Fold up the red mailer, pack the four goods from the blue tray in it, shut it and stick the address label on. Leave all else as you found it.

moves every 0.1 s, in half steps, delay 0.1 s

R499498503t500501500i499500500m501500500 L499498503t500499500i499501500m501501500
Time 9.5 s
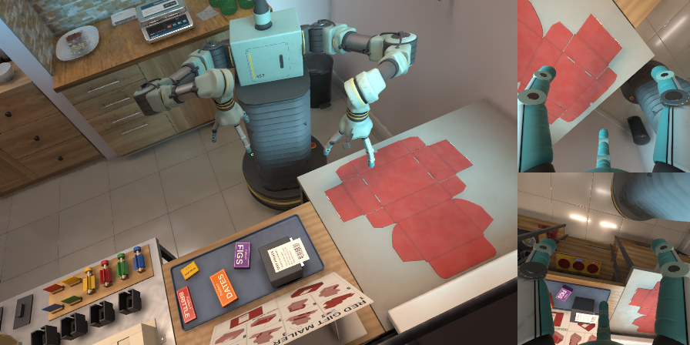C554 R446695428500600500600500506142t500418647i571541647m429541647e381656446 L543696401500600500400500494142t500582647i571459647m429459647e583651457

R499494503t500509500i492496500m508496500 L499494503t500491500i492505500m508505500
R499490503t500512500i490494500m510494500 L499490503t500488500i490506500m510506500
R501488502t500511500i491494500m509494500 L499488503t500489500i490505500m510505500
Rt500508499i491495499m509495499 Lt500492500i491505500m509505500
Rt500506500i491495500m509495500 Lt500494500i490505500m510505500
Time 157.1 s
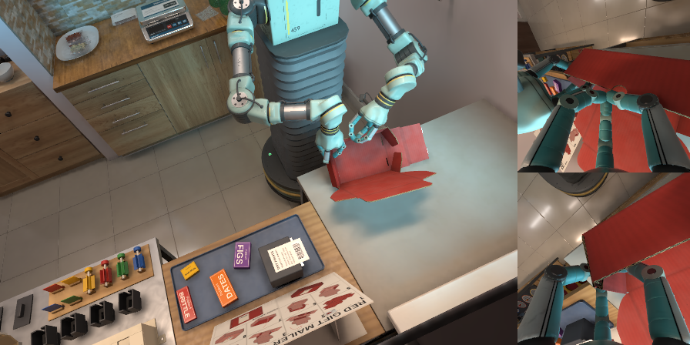C554 R527725417500600500569500428017t500485643i519512645m489502641e458666434 L551713424447582477557554562000t500512643i506500642m495501642e612689496

Lt500501501i500499500m500499500
Ri477484485m512502495 Lt500488494i486507490m514507489
Lt500479488i474513479m525514478
Rm513503495 Lt500480487i475513478m525513477
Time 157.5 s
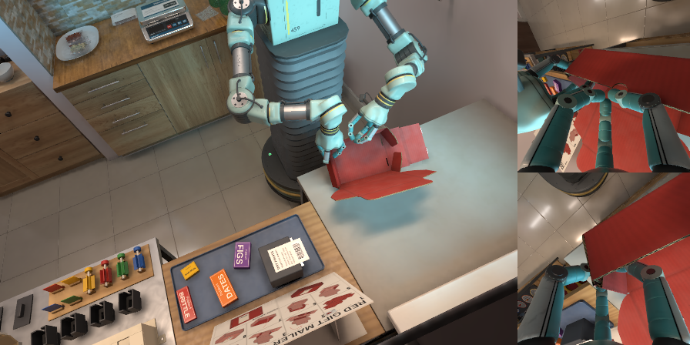C554 R527725417500600500569500428017t500485643i519512645m489502642e458666434 L551713424447582477557554562001t500513644i507500642m494500642e612689496

Ri477483485 Lt500483489m524512479
R499500507494500501500 L506494504t500488493i483508487m518509486
R496506517486500497500t501511494i475482483m515503494 L520486506t500494497i490504493m511505493
R492514527477500497500t501513493i472480480m518501492 L534480509t500501500i497500499m503501499
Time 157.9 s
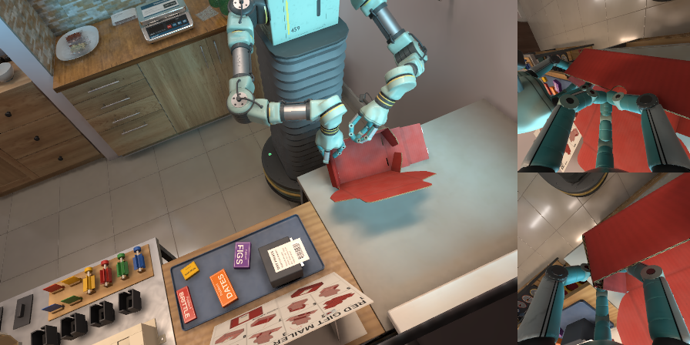C554 R527725417500600500569500428017t500485643i519512645m489502642e458666434 L551713424447582477557554562000t500511642i506501641m495502641e612689496

R493518534472500495500t501516491i470478476m520500489 L542476512t500507502i505496503m496497503
R492520536469500494500i468477474m521499488 L548476516500498500500t500507502i507496503m493496503
R494520535469500494500t501515491m521500489 L552478519497496499500t500512503i515492504m485492504e531492521
R493522534469500494500t501515491 L555484522497492499500t500515502i520487503m479487503e532498529
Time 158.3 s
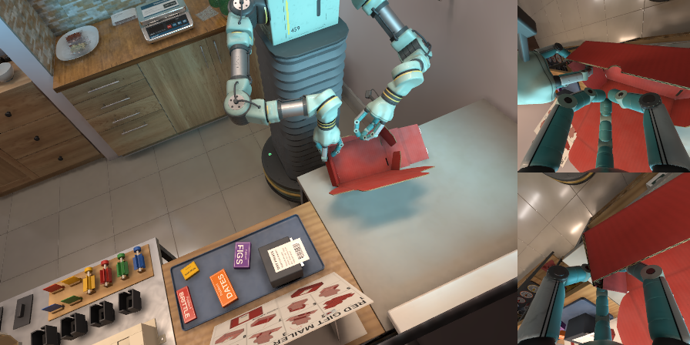C554 R526728420503599486569488428015t500487643i519511645m490502641e454669435 L557710425447582477557554562007t500517644i509499644m492499644e616687498

R493524534469500494500t501514492i468478475m520501490e483544521 L553490523497488499500t500514501i519487502m480487502
R492526532469500494500t501514492i468479475 L555494526497484497500i511491501m487490501
R493528529469500494500t501514492m520502490 L561498530497480497500t500503500m495495500
R494528527471500493500t501513492 L572500534494476496500i500498500
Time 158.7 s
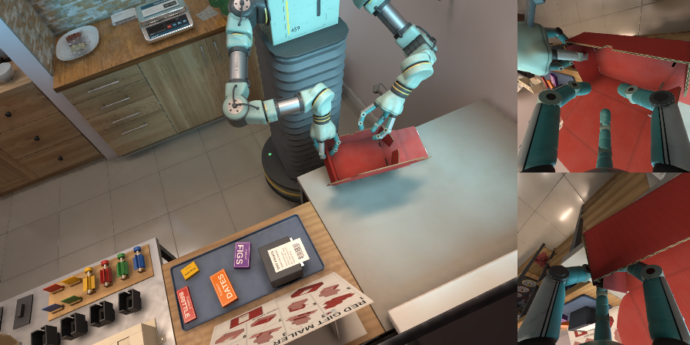C554 R525731424506595470568474431014t500487642i519511645m491502641e451675438 L565708428449582473554554564049t500533646i529486647m471486647e622686503

R495524524473500494500t501513492i468478474m520503490 L583502540494472496500m501499500
R496522521476500495500t501513493 L588502542492468497500i499500500e544510581
R495520519479498496500t501513493m519504491 L593502544491468495500t500499500m501500500e541510585
R496520517480498498500t501513493 L586502543492470497500i499500500m501500500
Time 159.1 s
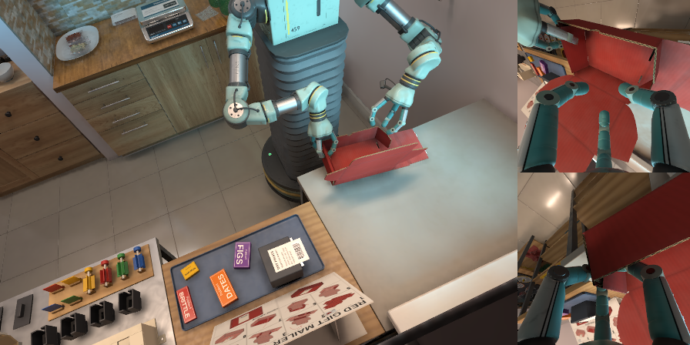C554 R524736428510589456567462436014t500487642i519511645m491502641e449681442 L578708433455582464545556570051t500533646i530484647m470484647e629687514

R496518515481500497500t501513492i468478473 L578502538494474496500
R497514512483498496500t501512492m519505491 L557500530497480497500i499500500m501500500
R497508508490494498500t501512493 L534500518497488497500i499500500m501500500
R497504503496490500500t501512493m519506492 Lm501500500
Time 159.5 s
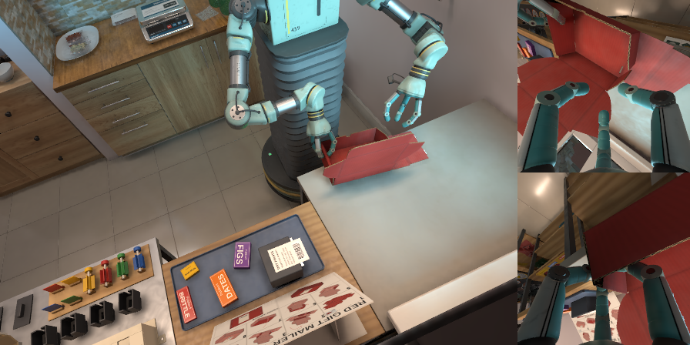C554 R524739430512584447566454441014t500488642i519511645m491502641e449686445 L590709439463581455536557574050t500533646i529484647m471484647e635688526

R497500499498486501500t501511494 Li499500500
R499498498500486500500t501511493i467477472m519507492
R498496496500484500500t501511494
R499496498500484500500t501511494m519508492
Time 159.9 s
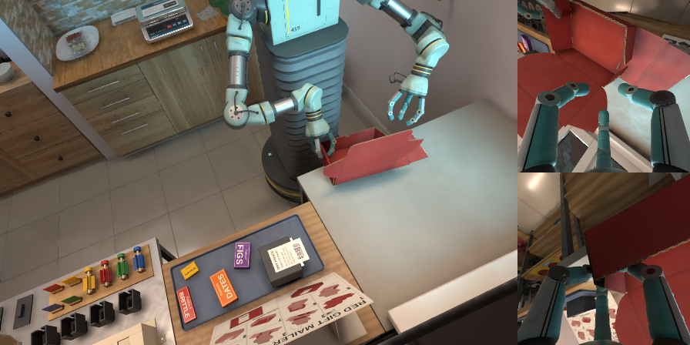C554 R524740430515583446569452446014t500488642i519511645m491502641e447686445 L593709439465581453534558574049t500533646i528484647m472484647e636688528

R499496498500484500500t502510494m519508493 L499496503
R499498498500486500500t502510494i468477472
R499498498500486500500t502510494
R499498498501488502500t502510494i467477471
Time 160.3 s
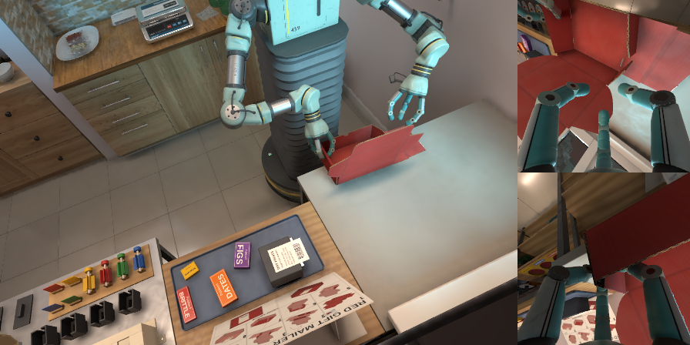C554 R524739429520583448573452452013t500488642i519511645m491502642e444684445 L593709439465581453534558574048t500533646i528484647m472484647e636688528

Rt502510494m518508493
Rt502510494
R498498501500498500500t502510494m518509493
Rt502510495
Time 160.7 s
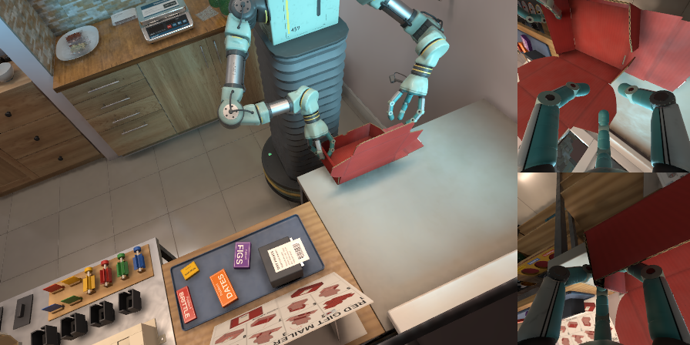C554 R524739429522583449576452455013t500488642i519511645m491502642e443683444 L593709439465581453534558574048t500533646i528484647m472484647e636688528

Rt502510495
Rt502510495
R499496503t502510495i467477470m517509494
Rt502510494
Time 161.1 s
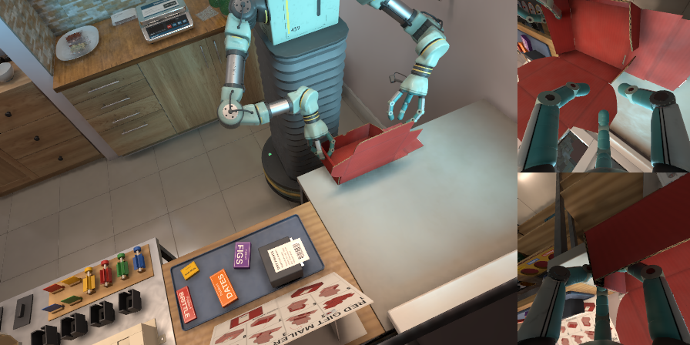C554 R524739428522583449576452455013t500488642i519511645m491502642e443683444 L593709439465581453534558574048t500533646i528484647m472484647e636688528

Rt502510494 L496498502
Rt502510494
Rt502509494
Rt502509495
Rt502509495 L498498501
Rt502509495
Rt502509495i467477469
Rt502507496i473481479m512504496
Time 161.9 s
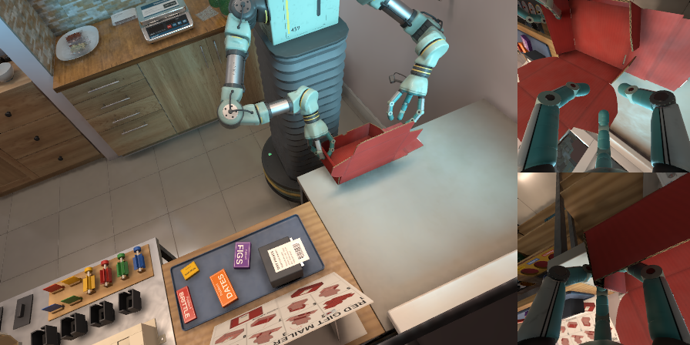C554 R524739429522583449576452455014t500488642i519511645m491502642e443683444 L593709439465581453534558574048t500533646i528484647m472484647e636688528

Rt501502499i490493495m504501499
Rt500499500i501500500m499500500
Rt500498500i502501500m498501500
Rt500497500i502501500m497503500
Rt500497500i502501500m497504501
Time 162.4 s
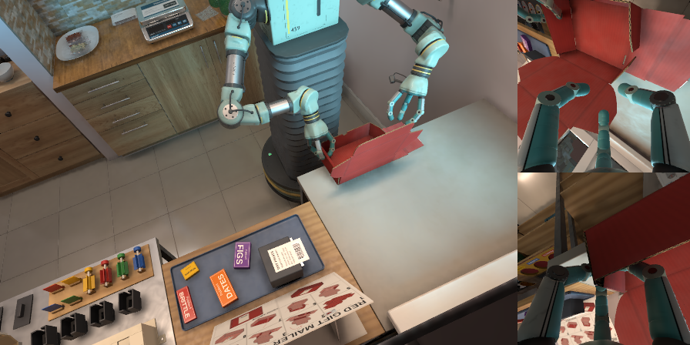C554 R524739429522583449576452455018t500485643i522513646m489501642e443683444 L593709439465581453534558574048t500533646i528484647m472484647e636688528

Rt500491502i503502500m490510503
Rt500489503i504502500m487512504
Rt500489503i503502500m487513504
Rt500495502i503501501m493507503
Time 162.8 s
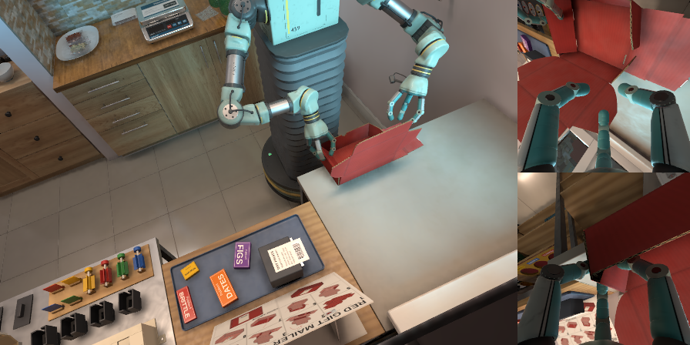C554 R524739429522583449576452455035t500477645i526516646m481509644e443683444 L593709439465581453534558574048t500533646i528484647m472484647e636688528

Rm499501501
Rt500501500
hold
hold
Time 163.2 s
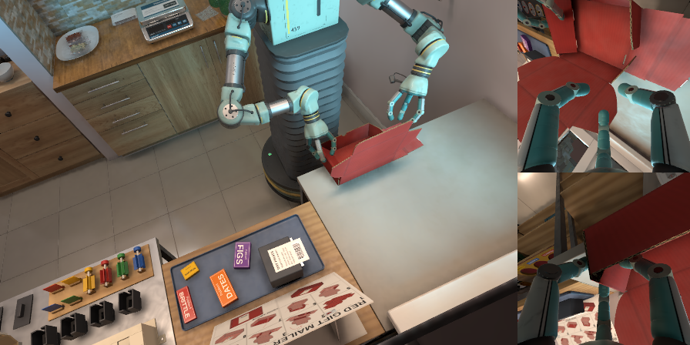C554 R524739429522583449576452455044t500472646i529517647m475515647e443683444 L593709439465581453534558574048t500533646i528484647m472484647e636688528

Ri500499500m501499500
Ri500498500
hold
Ri499498500
hold
Ri499498500
Ri499497500
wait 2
Ri499498499
hold
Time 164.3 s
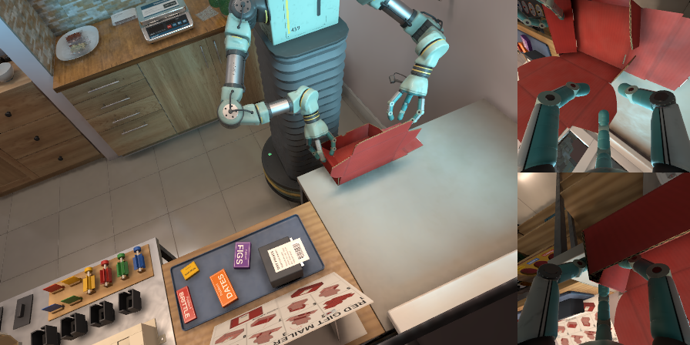C554 R524739429522583449576452455043t500472646i528516647m476514647e443683444 L593709439465581453534558574048t500533646i528484647m472484647e636688528

hold
R496500502
hold
hold
hold
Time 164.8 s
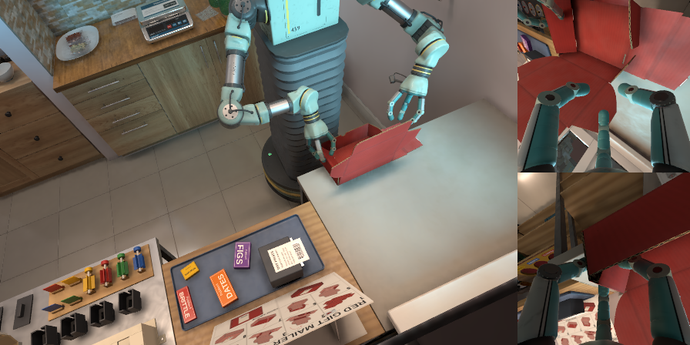C554 R524739429522583449576452455043t500472646i527516646m476514647e443683444 L593709439465581453534558574048t500533646i528484647m472484647e636688528

R497474503
R496452506
R498432505505500502500i500499500
R498428501514502507500
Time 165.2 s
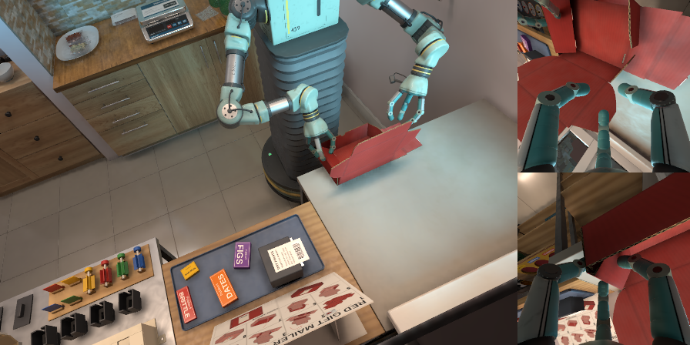C554 R524736429522583449576452455043t500472646i528515646m475514647e443682444 L593709439465581453534558574048t500533646i528484647m472484647e636688528

R503444488532504514500
R509460474552506523500i500501500
R513476464567506528500
R517480460573506527500i499500500
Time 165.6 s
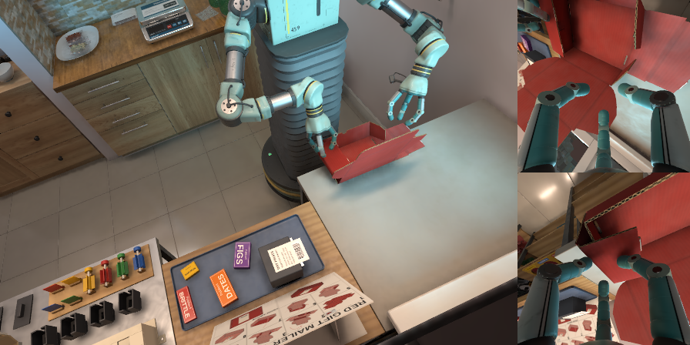C554 R524728427514592464578467447042t500472647i527515646m476514647e445674439 L592709439465581453534558574048t500533646i528484647m472484647e636688528

R532486464562506521500
R546494469546504515500i499500501
R546508480530502509500
R536522487518500505500
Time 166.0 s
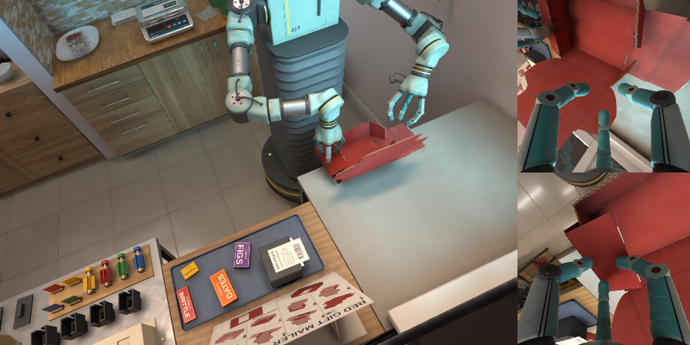C554 R529727422502600494579495439041t500472646i525514646m476514647e456665434 L593709439465581453534558574048t500533646i528484647m472484647e636688528

R519532494i502502501
R507536497i502504501
R497540497
R492542497i500505502
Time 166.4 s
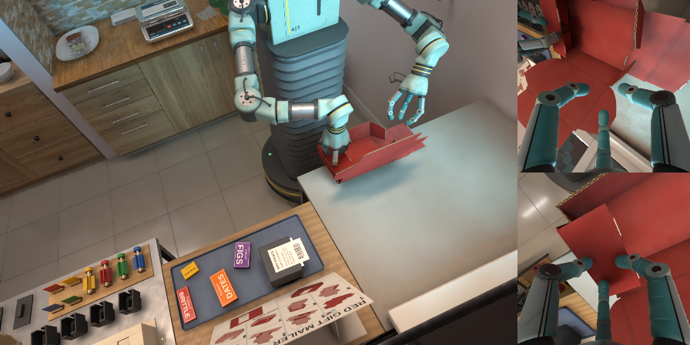C554 R533730421502600501579499439041t500472646i528512645m477514646e463666434 L593709440465581453534558574048t500533646i528484647m472484647e636688528

R490540498i498504502
Rt500501500i497502500m502498500
R488540497t500505499i492498498m506495498
Rt500509498i486495496m511492496
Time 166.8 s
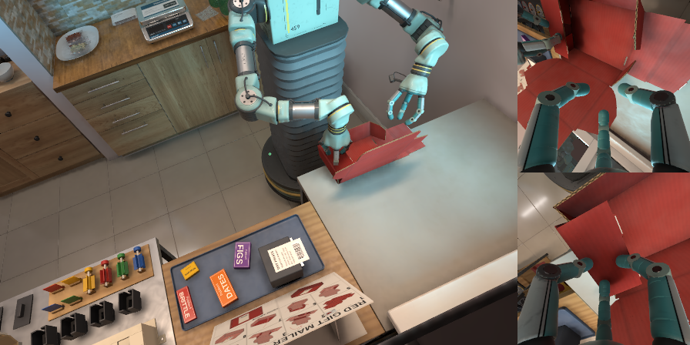C554 R534730421502600500579499439039t500474645i527513645m478514645e464666434 L593709440465581453534558574048t500533646i528484647m472484647e636688528

R487538499t500512497i483493495m514490494
Ri488494496
Rt500504500i496497499m503498499
Rt500497504i503501503m495503503
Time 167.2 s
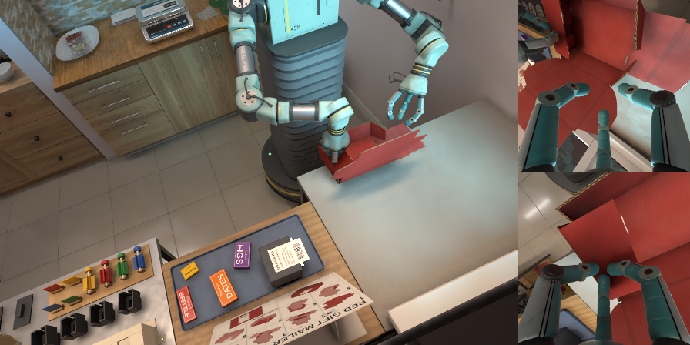C554 R533732421500600502579501439010t500485640i511507640m492505640e464667435 L592709440465581453534558574048t500533646i528484647m472484647e636688528

R494524496t500492506i507504505m491506505
R492510497t500490506i508506505m489506505
R490490498498500501500t500489506i508506505m489506505
R491472500i508506505m490506505
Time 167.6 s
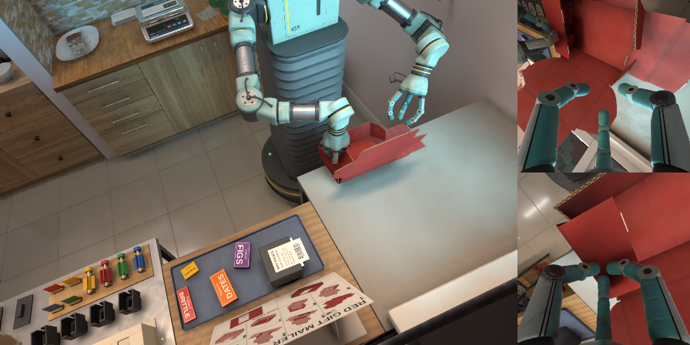C554 R533731421500600501579500439014t500484641i513506641m488507641e464667434 L593709439465581453534558574048t500533646i528484647m472484647e636688528

R493456503t500490504i508506504m492505504
R495456504m495503502
R496466506t500496501i507504502m496503501
Ri506504502
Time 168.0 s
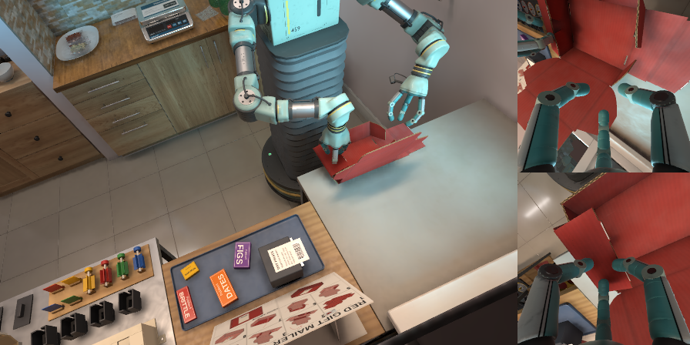C554 R533726420500600500579500439034t500474646i521512645m479512646e463663433 L593710439465581453534558574048t500533646i528484647m472484647e636688528

Ri503502501
hold
hold
R482474508500502496500t500493500i506503500m493504500 L498502501499510492500t500496501i495503500m505503500
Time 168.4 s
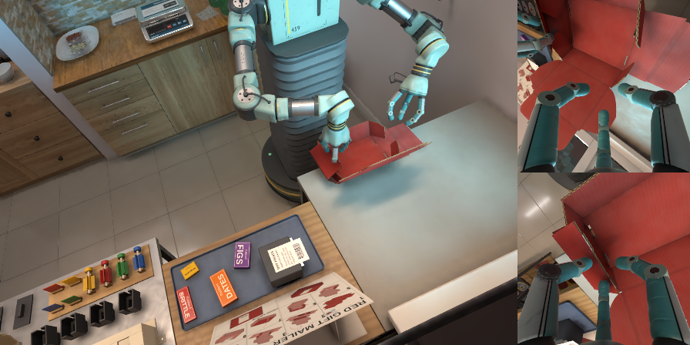C554 R532725420500600500579500439040t500472646i525514647m476514646e463662433 L593709439465581453534558574048t500533646i528484647m472484647e636688528

R466456517500506489500t500485500i513507500m485508500 L498506501497520484500
R448450527501514471500t500478500i519511500m480512500 L498512501494532476500t500495500m505503500
R440462533502524454500t500498500i502501500m498501500 L498514501494538472500t500494500i496502500m504502500
R435476537503530442500t500497500i503502500m497502500 L500516500494542470500t500493498i492505497m508504497
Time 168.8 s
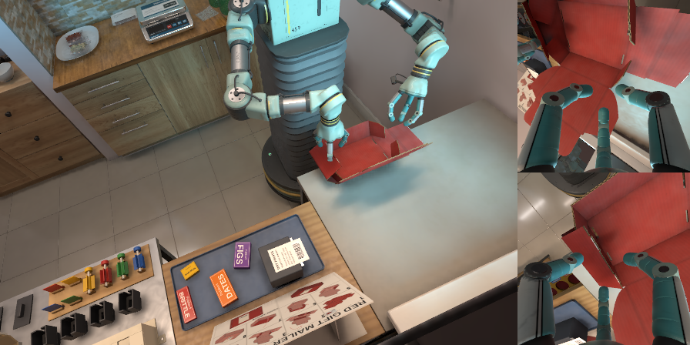C554 R528720423508600500576494435074t500455647i538522647m461522647e456660432 L593711439466583455546556569038t500528647i523487647m477487647e636687527

R436484539504532435500t500492500i507504500m493504500 L500516500494542470500t500497500i498501500m502501500e489504479
R438490538504532433500t500487500i511506500m489506500 L502516499493544468500
R439492540504534433500t500498500i502501500m498501500 L500518500493544468500m498499501
R441496541501534432500t500497500i504502500m497502500 L502518499493544468500
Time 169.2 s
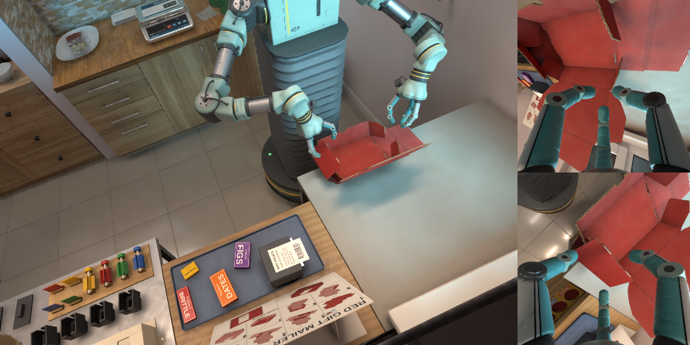C554 R520718428541591498558472423088t500448647i544525647m455526647e430668441 L593714439470586459569549553030t500524647i520488646m480488647e635688525

R443500544501534432500m498501500 L503518501493544468500
R444504546501532432500 L503518501493544468500
R445508548501532432500t500499500i501501500 L503518501493544468500
R447510549501534432500 L501518502493544468500
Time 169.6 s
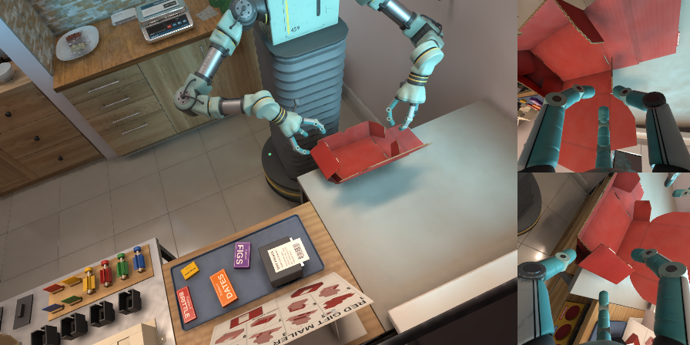C554 R512718435569572488530457415091t500446647i546526647m454527647e406675459 L594717439476590463587537533031t500524647i520488647m479488647e634688523

R448512551503534431500 L503516501493542468500
R451514552503534431500 L503518501493542468500
R454518550503532436500 L502518499494542470500e484514489
R476532535503526453500 L498524496495530478500
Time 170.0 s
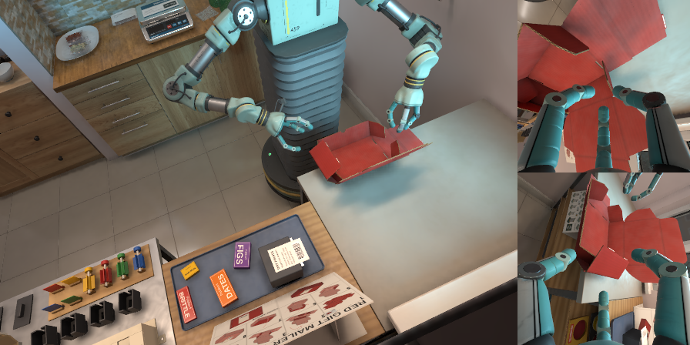C554 R505719441587543475498453412091t500446647i546527647m454527647e391678480 L594720439483592464597522510031t500524647i520488647m479488647e633688521

R503548516506518469500t500498500i502501500m498501500 L497532493497518488500
R525560498508514483500 L495536489
R538566488509510492500t500498500m498501500 L495540485
R546558485 L495540485
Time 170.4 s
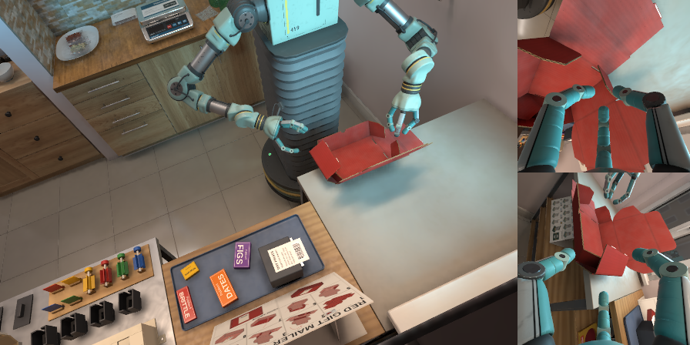C554 R504726443590529467481458411094t500445647i548527647m452527647e390685491 L594725437485592464599516499031t500524647i520488647m479488647e630691520

R550548485506504499500t500499500i501501500m499501500 L494538485
R554534483t500499500m499501500 L493538488
R556526482502498499500t500498500i502501500m498501500 L494538487
R557518482m499501500 L493540488
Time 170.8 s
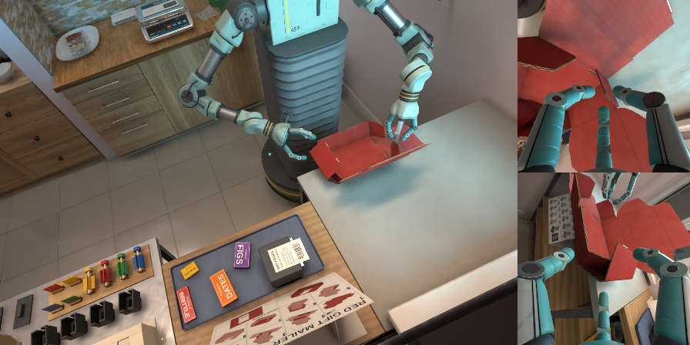C554 R512734441589529466478461411097t500444647i548528647m451528647e398695491 L593732435485592464599516499031t500524647i520488647m479488647e627694520

R554516483500496500500 L494538487
R538510488 L496526491
R524504494
L497504499
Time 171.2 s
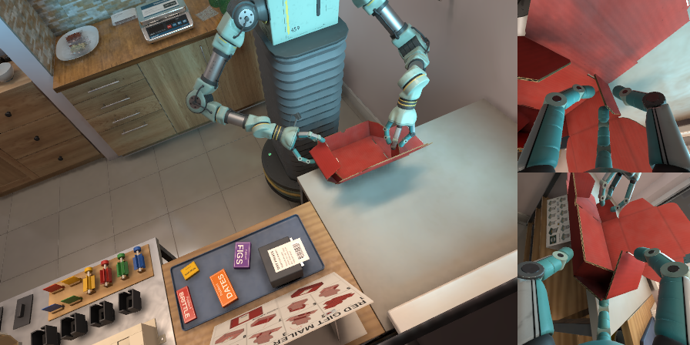C554 R520736438590529467480461410099t500442647i550529647m451529647e405699486 L592737433485592464599516499031t500524647i520488647m479488647e623697519

hold
hold
hold
hold
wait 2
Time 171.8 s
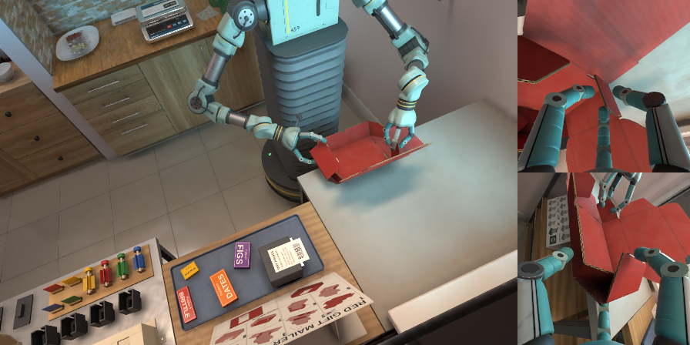C554 R520737437590529467480461410099t500442647i550529647m451529647e406700486 L592738432485592464599516499031t500524647i520488647m479488647e623698519

L502496504
hold
hold
L501498502
R501498502
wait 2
Lt500495500i496503500m504503500
hold
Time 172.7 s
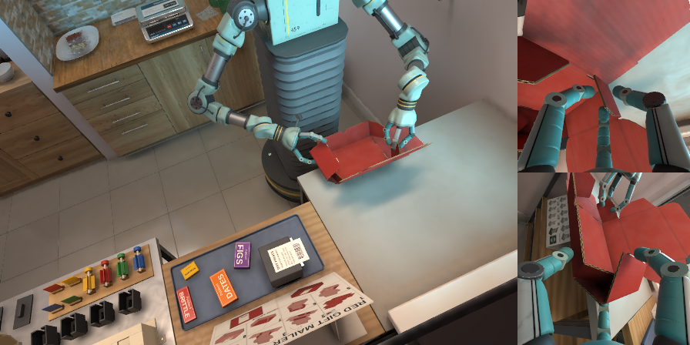C554 R521737437590529467480461410099t500442647i550529647m451529647e406700486 L592738432485592464599516499031t500524647i520488647m479488647e623698519

Lt500495500i496503500m504502500
Lt500495500i495502500m505502500
Lt500495500i495502500m504502500
Lt500495500i495502500m504503500
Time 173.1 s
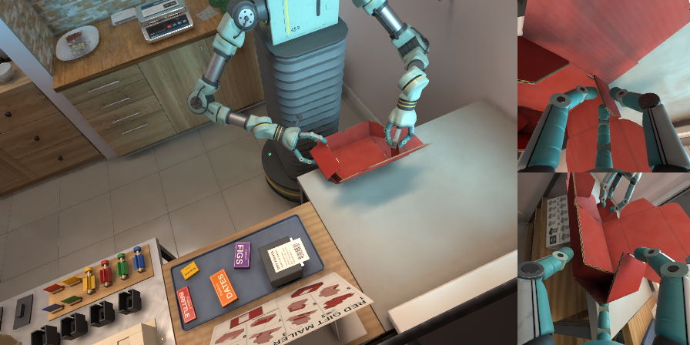C554 R521737437590529467480461410099t500442647i550529647m451529647e406700486 L592738432485592464599516499020t500518647i516491647m484491647e623698519

Lt500495500i495503500m505503500
Lt500495500i495503500
Lt500495500i495503500m505503500
Lt500498500i495503500m505503500
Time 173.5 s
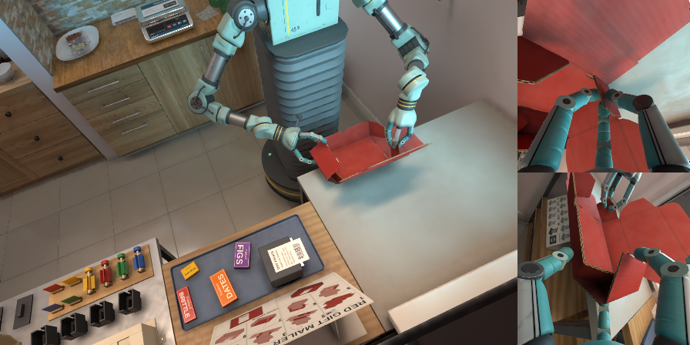C554 R521737437590529467480461410099t500442647i550529647m451529647e406700486 L592738432485592464599516499008t500512647i510494647m489494647e623698519

Lt500500499i499501499m505503499
Lm506504499
Lt500487493i487509491m512508491
Lt500477488i475515481m524514481
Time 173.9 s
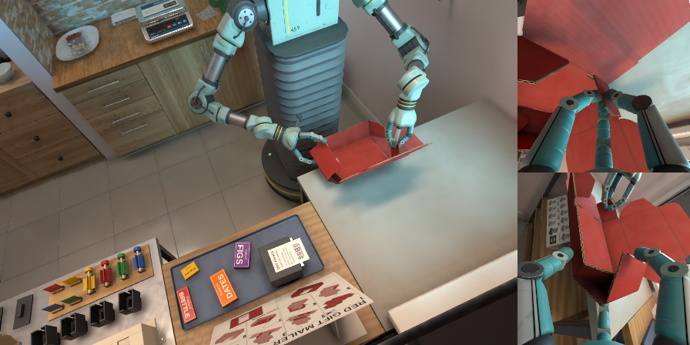C554 R521737437590529467480461410099t500442647i550529647m451529647e406700486 L592738432485592464599516499004t500512647i508495647m493495647e623698519

Lt500471481i468519471m530518470
hold
L493500505502494499500i470519472m529518472
L482508508506482499500
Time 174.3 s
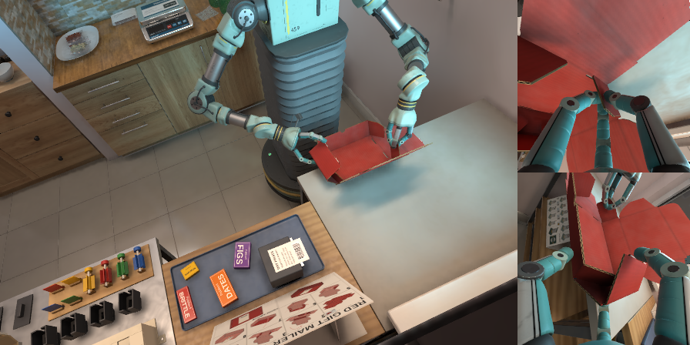C554 R521737437590529467480461410099t500442647i550529647m451529647e406700486 L592738432485592464599516499000t500509646i505496645m495496646e623698519

L470514511511470500500t500474482
L463520514513462501500
L466520513512464502500
Le474516490
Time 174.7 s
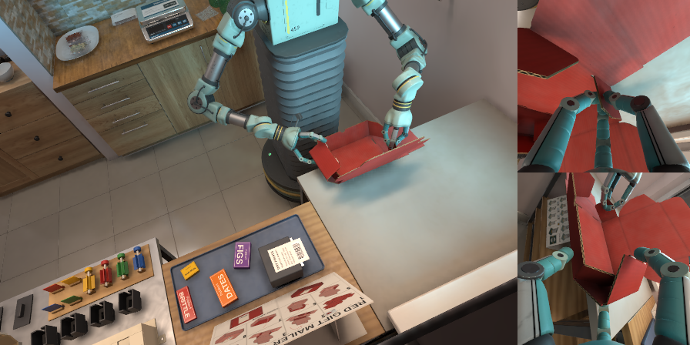C554 R521737438590529467480461410099t500442647i550529647m450529647e406700486 L589739434490594466598515512000t500508646i505495645m495495646e621699517

hold
L494510502
hold
hold
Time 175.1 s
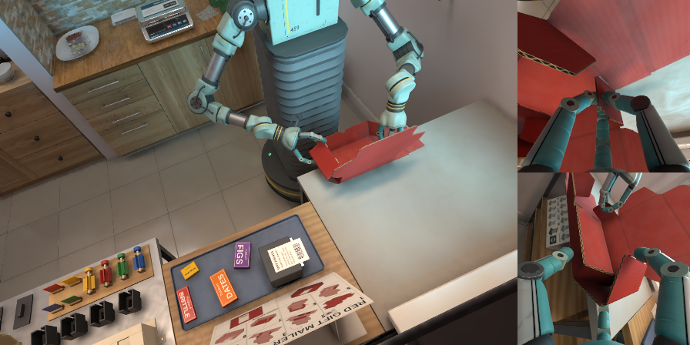C554 R520737438590529467480461410099t500442647i550529647m450529647e406700485 L586740435493594468596515523000t500507645i505495646m495495646e618700516

hold
R500498500t500503500i499499500m502498500 L493506499504488505500
R497498499500502500500t500507500i494496500m507495500 L488506497505478507500
Rt500511499i488493499m513493499 L484506494505468507500
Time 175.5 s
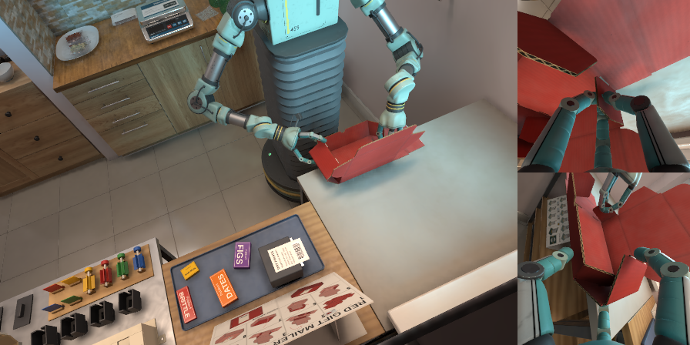C554 R520737438590529467480461410099t500443647i550529647m450529647e406700485 L586740435493594468596515524000t500507645i505495646m495495646e618700516

R497498499500504500500i490494499m511494499 L482506493505464507500
R497498499t500496500i504502500m497502500 L477510493506454508500
Rt500494500i506504500 L473514492505446511500
R500498500498500501500t500493500i507504500m492505500 L475524493504454509500t500475484
